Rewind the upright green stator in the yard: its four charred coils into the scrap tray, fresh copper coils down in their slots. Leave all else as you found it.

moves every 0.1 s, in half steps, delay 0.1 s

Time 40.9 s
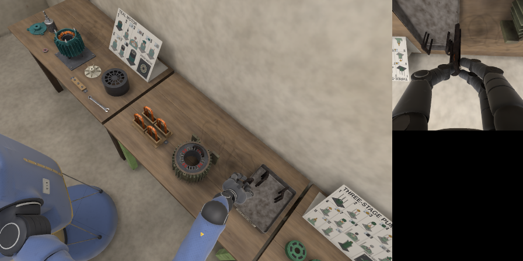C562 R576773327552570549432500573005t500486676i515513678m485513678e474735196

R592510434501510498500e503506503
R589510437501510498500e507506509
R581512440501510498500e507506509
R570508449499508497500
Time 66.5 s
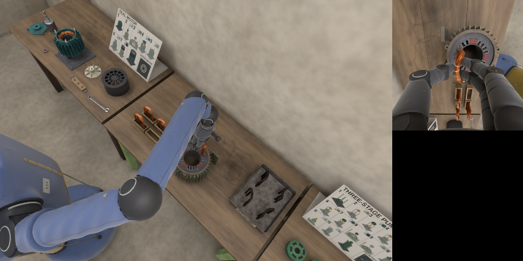C562 R524780383498600498430498428009t500483676i515515678m485514677e471675289

R497528501
R497538501
R498552499
R498560499
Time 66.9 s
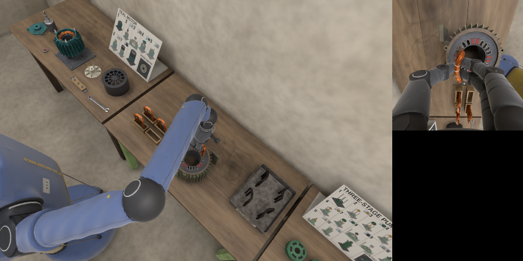C562 R524787383498600498430498428009t500483676i515515678m485514677e474679289

R497560501e518528504
R497548501
R497536501
R498522499
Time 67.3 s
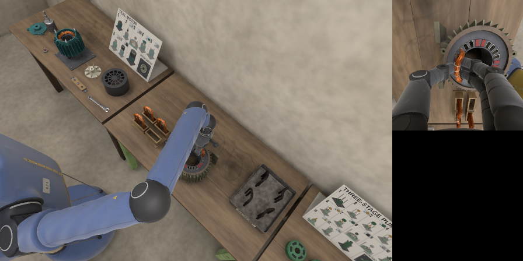C562 R525799383498600498430497428009t500483676i515515678m485514677e477684289

R497510501
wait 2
Rt500514494i500488495m500489495
Rt500505499i500496499m500496499
Rt500499500i500501500m500501500
Rt500498500i500502500m500502500
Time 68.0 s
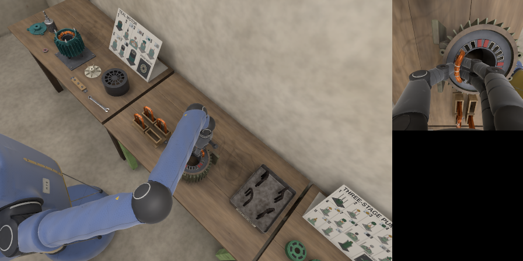C562 R525801383498600498430498428011t500483676i515516678m485516678e477684289

Rt500497500i500503500m500503500
hold
hold
Ri500502500m500501500
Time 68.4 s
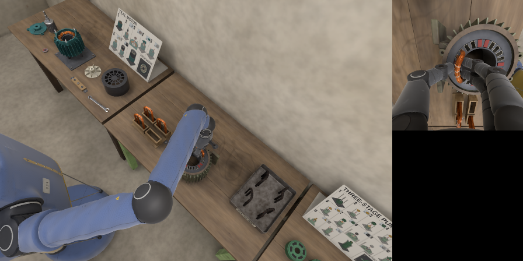C562 R525801383498600498430498428017t500479676i515520678m485519678e477685289

Rt500499500m500502500
hold
Rt500499500
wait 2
R497490501
R496476501
R496450501
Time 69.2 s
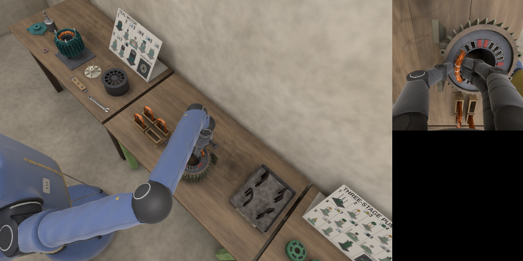C562 R525799383498600498430498428019t500479676i515520678m485520678e477684288

R493432502
R481428512
R462438522
R435460538e477472521
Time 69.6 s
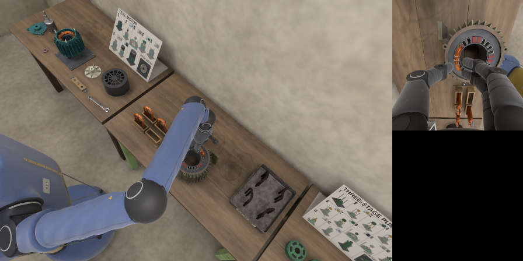C562 R521785385499600499430498428019t500479676i515520678m485520678e472677289

R416480548e480478525
R405496555
R403502556
R403506556
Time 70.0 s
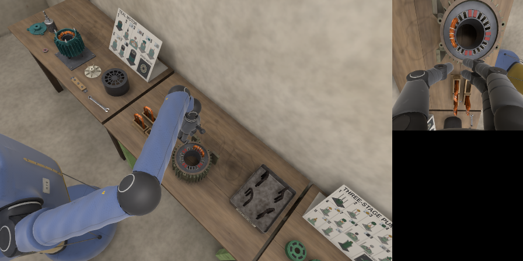C562 R503783395499600498430498428019t500479676i515520678m485520678e469673294

R403506556502500501500
R402506558e491498537
R402506558502498501500
R402504558
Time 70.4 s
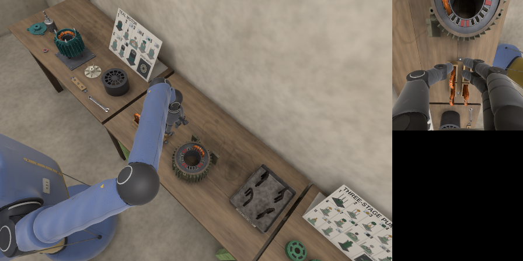C562 R483784407499600499431499428019t500479676i515520678m485520678e467673301

R400506557
R403506556
R403508556e480500554
R403506556
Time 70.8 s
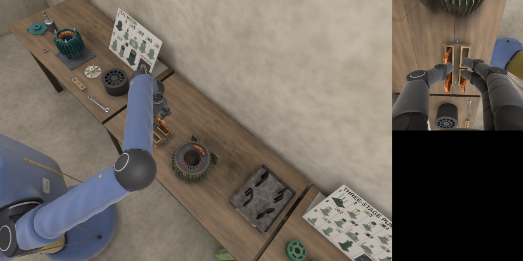C562 R463785419499600499431499428019t500479676i515520678m485520678e463673312

R403508556503498499500
R404516554
R413528551
R432544539
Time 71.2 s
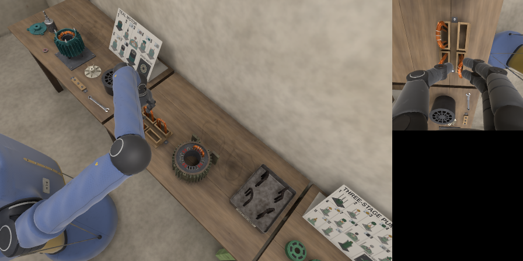C562 R444788430500600500431500427019t500479676i515520678m485520678e459674324

R458554523
R481546510e507524522
R493532502
R498516499
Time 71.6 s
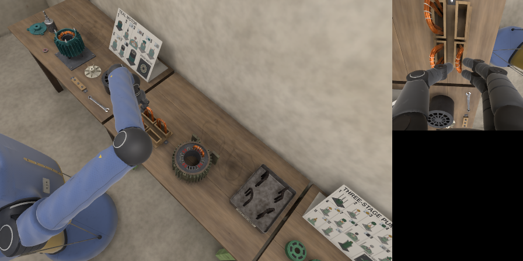C562 R439797433500600500431500427019t500479676i515520678m485520678e460679330

hold
hold
hold
R498510499
R500520500
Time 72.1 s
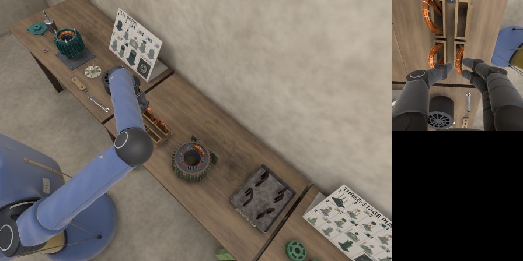C562 R439798433500600500431500427019t500479676i515520678m485520678e460680330

R500534500
R499540502
R499536502
R498526499
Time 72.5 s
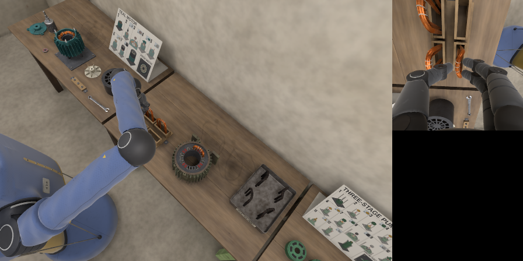C562 R439805433500600500431500427019t500479676i515520678m485520678e462684332

R498514499
hold
hold
Rt500503500i500495499m500496500
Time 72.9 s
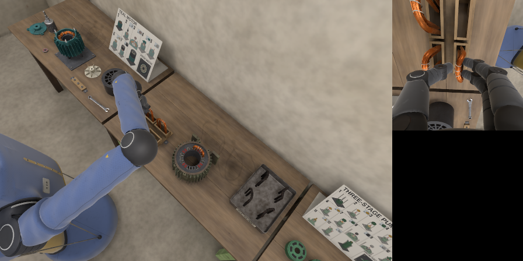C562 R439808433500600500431500427019t500479676i515520678m485520678e463685332

Rt500504500i500494499m500495500
Rt500504500i500494500
Rt500501500i500500501m500495500
Ri500499500m500499500
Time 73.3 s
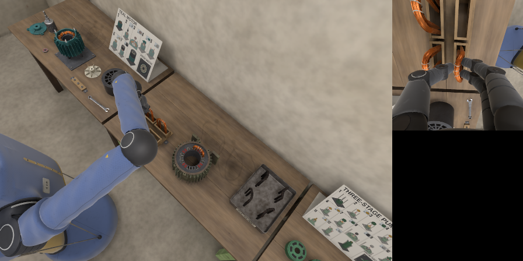C562 R439807433500600500431500427013t500481677i515517679m485516678e463685332

Rt500507497i500494497m500495498
Rt500515494i500488495m500490496
Rm500490496
hold
Rm500490496
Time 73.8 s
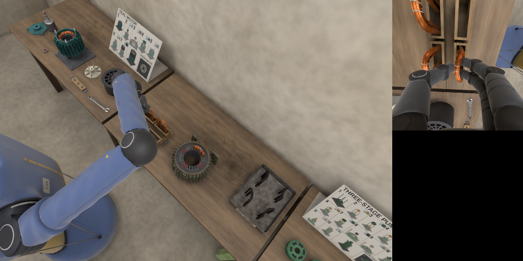C562 R439808433500600500431500427010t500483676i515515678m485515678e463685332

hold
hold
R498488499
R498472499
R497446501e483466489
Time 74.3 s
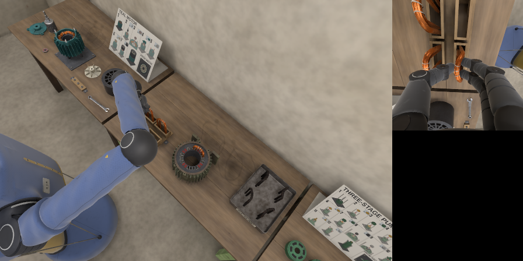C562 R439805433500600500431500427010t500483676i515515678m485515678e462684331

R496424501e476454485
R496402499t500515494i500488495m500488495e469444480
R499394497t500516493i500486495m500487495
R507394492500504500500t500518492i500484494m500485494
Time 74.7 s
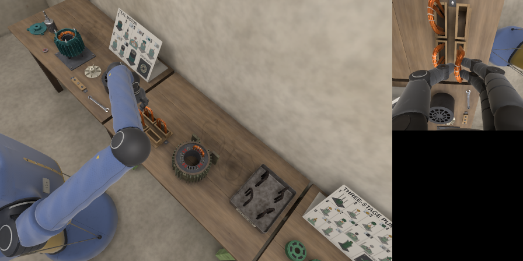C562 R439786433500600500431500427009t500483676i515515678m485515678e457673327

R519402483500512500500
R540422466498522499500e477450453
R559442449498532499500e478450443
R571462441500538500500e500470436
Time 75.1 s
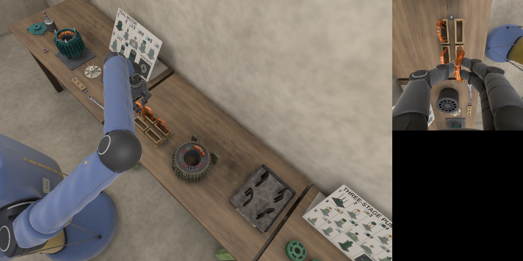C562 R447769426500600500421500438009t500483676i515515678m485515678e452663317

R576480436500540500500e523494438
R579492435498542499500e526502439
R579494435498542499500e507488441
R575494436500540500500e502486443
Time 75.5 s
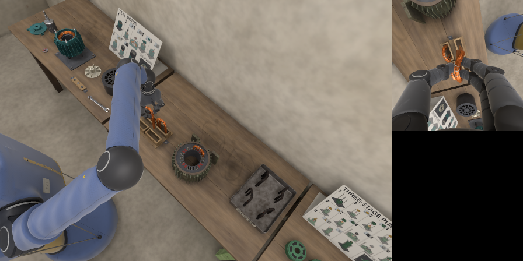C562 R464767413500600500407500464009t500483676i515515678m485515678e456661303

R575492436500540500500e512496445
R576494436498542499500e522508446
R577496436499542497500e522512451
R576494438499542497500e520512450
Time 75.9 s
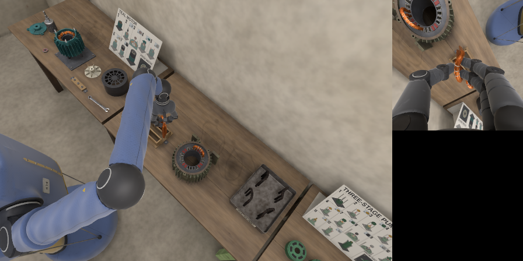C562 R480765400500600500400500493009t500483676i515515678m485515678e460662291

R576494436498542499500e513508454
R576494438500540500500e495490460
R576494436498540499500e493488461
R575490436499540497500e503498463
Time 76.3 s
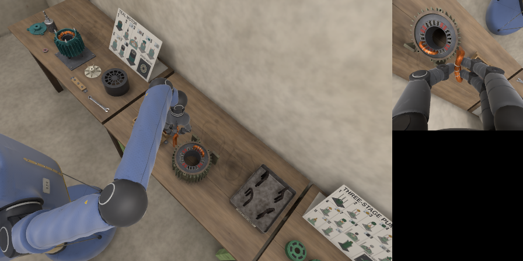C562 R497764386499600500403499522009t500483676i515515678m485515678e461662282

R576494436499542497500e514512462
R576494436501542498500e515516465
R576494436500542500500e514516469
R573500439498540499500e514516473
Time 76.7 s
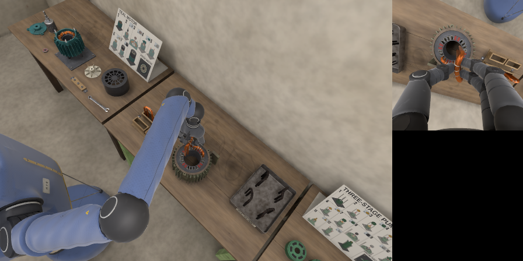C562 R513763373500600501414499550009t500483676i515515678m485515678e464664273

R567508444498536499500e516518478
R550524457499528497500e520524482
R531540473499518497500e521528484
R512540490e518524492
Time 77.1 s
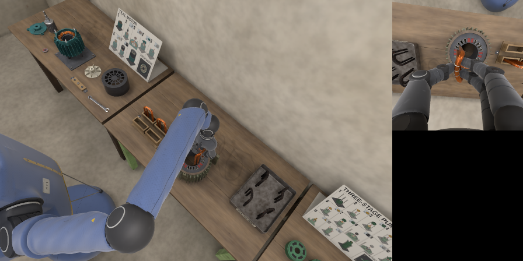C562 R525768363500600500426500567009t500483676i515515678m485515678e468669269

R501532498e512516496
R496516501e505508498
Re503504499
R497498501
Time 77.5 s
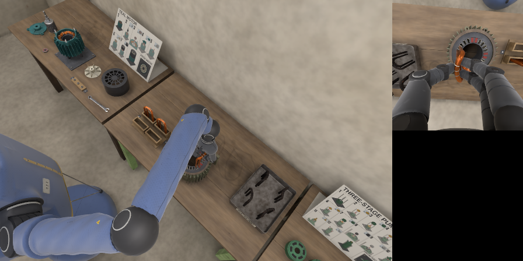C562 R525772363500600500427500568009t500483676i515515678m485515678e469671268

hold
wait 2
R496508501501502503500
R495516502502504505500
R496524501502504505500
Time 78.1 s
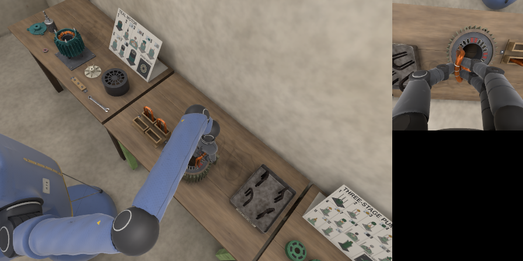C562 R525774363499600501427499569009t500483676i515515678m485515678e470673268

R495526502501504503500
R495526502
R495522502
R496520501
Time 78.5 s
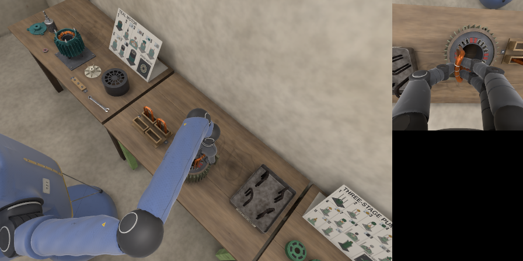C562 R524780363497600501429497570009t500483676i515515678m485515678e473676267

R497522501
R497528501e509512503
R497536501e510514502
R498548499e515524499
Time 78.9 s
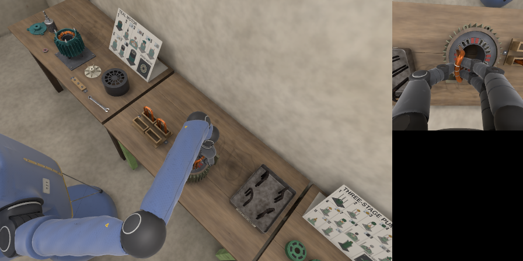C562 R525787363497600501429497570009t500483676i515515678m485515678e474678267

R498560499e520532497
R498562499e522534499
R497552501e519528501
R497538503502500501500e513522500
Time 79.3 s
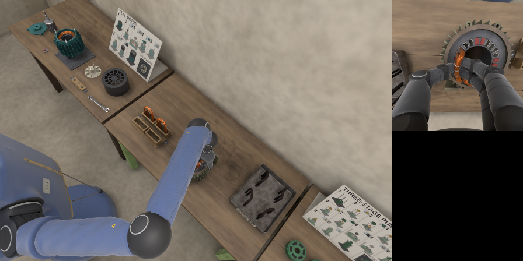C562 R525799363497600501429497570009t500483676i515515678m485515678e478684267

R497524501
hold
R497504501
R497504501
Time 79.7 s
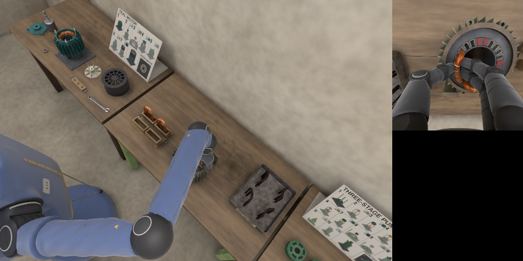C562 R524800363497600502429497570009t500484676i515515678m485515678e479686267

hold
Rt500513495i500488495m500488495
Rt500504499i500496499m500496499
Rt500499500i500501500m500501500
Rt500498500i500502500m500502500
Rt500497500i500503500m500503500
hold
Ri500502500m500502500
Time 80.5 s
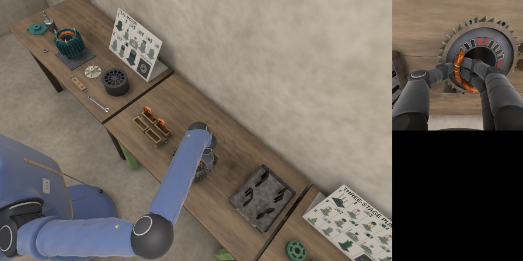C562 R525801363497600502429497570015t500480676i515518678m485518678e479686267

Rt500500499i500502500m500502500
Rt500500499
Rt500500501
Rt500500501
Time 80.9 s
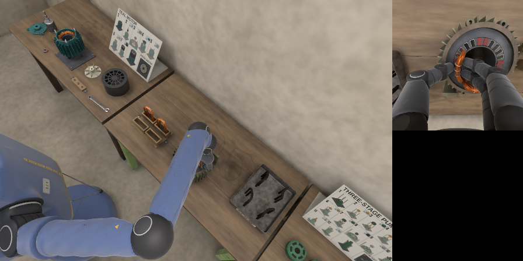C562 R525801363497600502429497570018t500479677i515520678m485520678e479686266

Rt500499501
Rm500501500
hold
R497490501t500499500
R497474501
R497450501
R494432504498498499500
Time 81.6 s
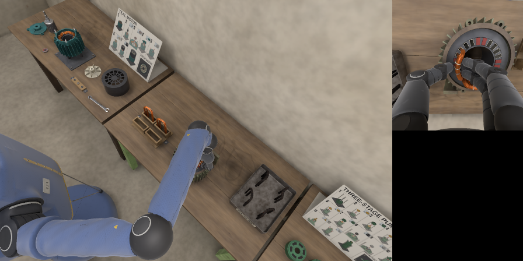C562 R525796363497600502429496570020t500478677i515520678m485521678e478684266

R484428515498492499500
R471438532498484499500e474460529
R454458549500474500500e479464541
R440478565500464500500e482472549
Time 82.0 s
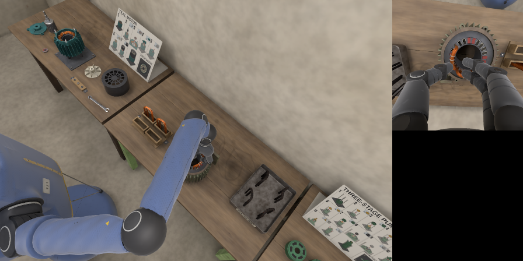C562 R519783369497600501421497562020t500478677i515520678m485521678e473676271

R433494573500460500500e486482555
R432502575500460500500
R429504576501460498500
R432506575501460498500
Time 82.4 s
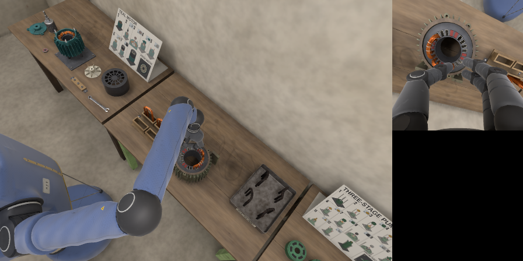C562 R506783384497600500407498537020t500478677i515520678m485521678e470673282

R430506575500458500500e484488562
R432506575500458500500e481488563
R429504576500458500500e479488563
R429504576502458501500e479492563
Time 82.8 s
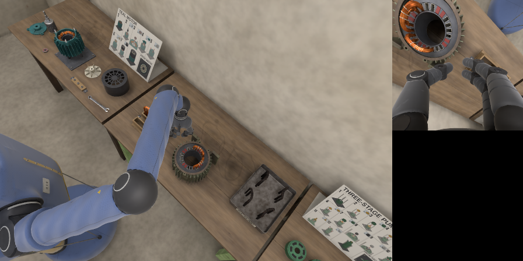C562 R492784400498600499400498507020t500478677i515520678m485521678e466670296

R430504575502460501500e477492564
R430506575503460499500e474492565
R432506575501460498500
R432506575501458498500
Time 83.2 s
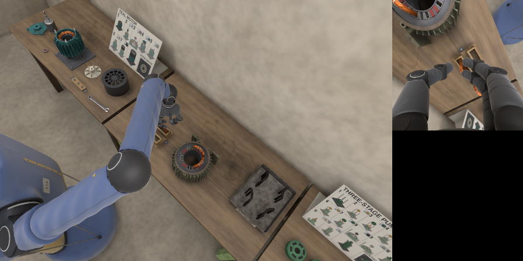C562 R478785415499600499402499478020t500478677i515520678m485521678e460668310

R432504575502458501500
R430504575502460501500
R432506575500460500500e460496568
R430510575501458498500e455496571
